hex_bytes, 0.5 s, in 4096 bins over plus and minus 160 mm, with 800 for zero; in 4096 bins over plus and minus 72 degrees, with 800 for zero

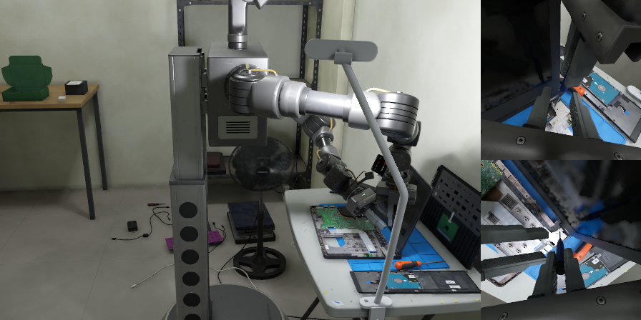R 474 679 1240, 4 100 -7, 90 -7 -43, 11. L 456 699 1269, 62 44 -65, -72 0 -69, 27. Base. Camera 803, 0 36 93, 100 -1 0

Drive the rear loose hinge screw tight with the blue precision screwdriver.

8088168028427E3A21FF682984F7EC8E280178DC09800800800
